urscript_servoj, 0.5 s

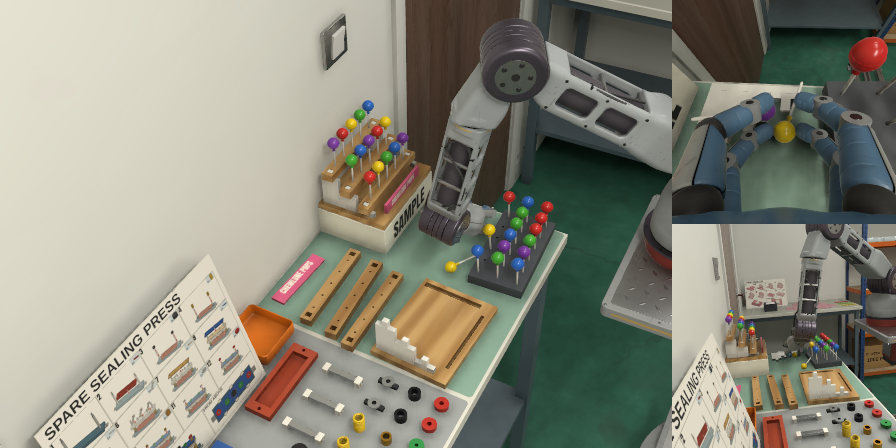R joints -26 53 117 -62 57 -101, 696 7 31, 7 -79 -61, -100 -8 -1, 19, tips 19 -17 146, 18 18 147, -18 20 147, -18 -20 147. Torso joints 463. Base. Camera 158 1352 1350, 41 -61 -68, -86 -51 -7
servoj([-0.4522, 0.9215, 2.0352, -1.0834, 0.9916, -1.7696])
rq_move(217)
set_thumb([0.019, -0.017, 0.146])
set_index([0.018, 0.018, 0.147])
set_middle([-0.018, 0.020, 0.147])
set_ring([-0.018, -0.020, 0.147])
set_torso([0.463])
set_base([0.000, 0.000, 0.0000])

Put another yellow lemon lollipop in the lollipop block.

servoj([-0.4507, 0.9227, 2.0343, -1.0824, 0.9875, -1.7746])
rq_move(249)
set_thumb([0.019, -0.009, 0.147])
set_index([0.018, 0.009, 0.147])
set_middle([-0.018, 0.019, 0.147])
set_ring([-0.018, -0.019, 0.146])
